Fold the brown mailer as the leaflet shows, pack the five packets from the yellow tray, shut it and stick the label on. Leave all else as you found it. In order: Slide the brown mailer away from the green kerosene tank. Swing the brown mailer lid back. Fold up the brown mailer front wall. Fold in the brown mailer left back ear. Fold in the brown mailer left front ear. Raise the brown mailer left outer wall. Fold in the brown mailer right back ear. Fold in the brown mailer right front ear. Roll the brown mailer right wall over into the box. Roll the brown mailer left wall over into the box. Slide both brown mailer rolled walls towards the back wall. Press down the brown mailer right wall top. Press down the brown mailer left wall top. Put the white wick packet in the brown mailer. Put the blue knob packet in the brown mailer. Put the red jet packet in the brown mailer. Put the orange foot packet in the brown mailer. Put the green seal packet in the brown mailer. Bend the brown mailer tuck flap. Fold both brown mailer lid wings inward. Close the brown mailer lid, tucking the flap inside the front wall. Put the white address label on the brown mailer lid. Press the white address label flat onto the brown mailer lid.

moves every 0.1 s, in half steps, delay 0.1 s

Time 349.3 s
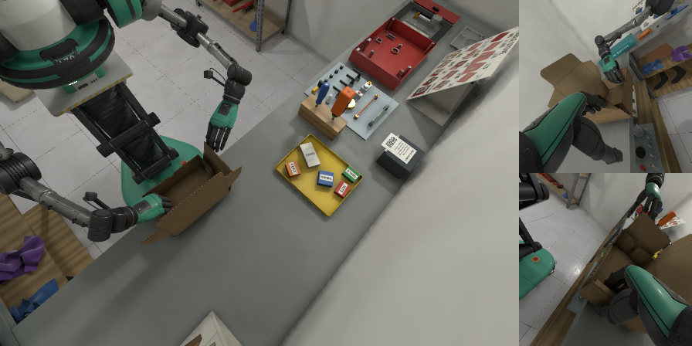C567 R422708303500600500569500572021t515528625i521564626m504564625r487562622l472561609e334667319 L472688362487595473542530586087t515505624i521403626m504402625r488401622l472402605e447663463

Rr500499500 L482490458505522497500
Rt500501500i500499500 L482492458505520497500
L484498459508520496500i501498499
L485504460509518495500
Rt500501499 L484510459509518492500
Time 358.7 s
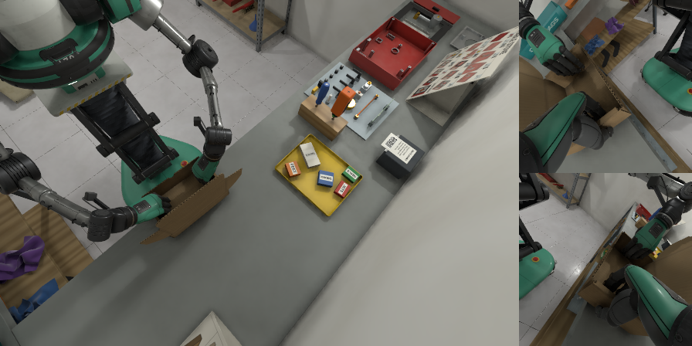C567 R422708303500600500569500572024t515525624i521564626m504564625r487560622l472561609e334667319 L465709340519597514575477562004t516463623i518444624m504444622r487445620l473444608e457660425

R500500497t501507499i500498499
R499498494500502500500t502519496i499493498m500496499r500499499
R498498493500504500500t504531489i499485495m500493497r501497499
R497498495501504498500t505538483i499480492m501491496r501495498
R497498495501504498500t505535483r501493497
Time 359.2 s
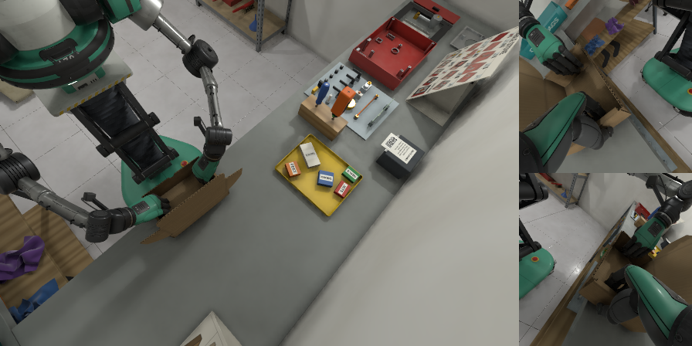C567 R421708303500600500570500571016t515532624i521563625m504562624r487560622l472561609e333667319 L465709340519597514575477562004t516463623i518444624m504444622r487445620l473444608e457660425

R498496493501504498500i499480492m500491497l500498500
R501496496504504498500t504529485r500497499
R501496496504504498500t504528486i499483493m500494498r500497499l500498500
R501498496502502497500i499482493m501493498l500498500
Rt504528486m501492497
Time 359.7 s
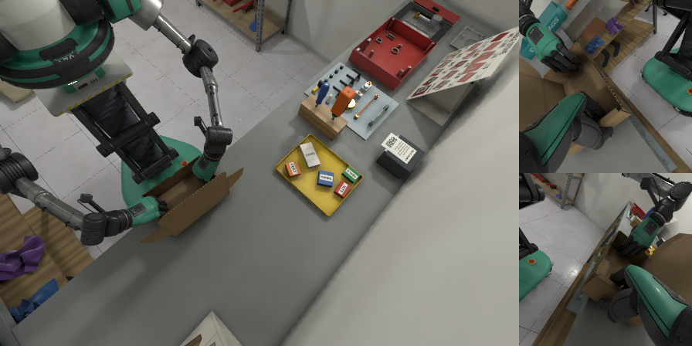C567 R420708302502600503573497569003t515539622i520558624m504558623r487557621l472559609e332668319 L465709340519597514575477562004t516463623i518444624m504444622r487445620l473444608e457660425

R500498497502500497500
Rt505529485i501480492m500491496r501495498l501498500
R500500497502502497500 L500514503503500500500
hold
R501500496502502497500l500497499
